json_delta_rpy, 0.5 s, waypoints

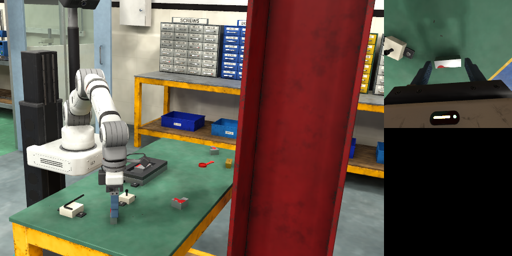R 591 -477 41, -1 1 -100, 57 -82 -1, 70. Base. Camera 1186 -1329 573, -38 89 -27, 91 40 5

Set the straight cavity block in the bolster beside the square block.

{"arm": {"position": {"x": -0.5, "y": -0.4, "z": -12.9}, "rotation": {"roll": 0.0, "pitch": 0.0, "yaw": -0.3}}, "base": {"forward": 0.1, "left": 0.0, "turn_left": 0.0}}
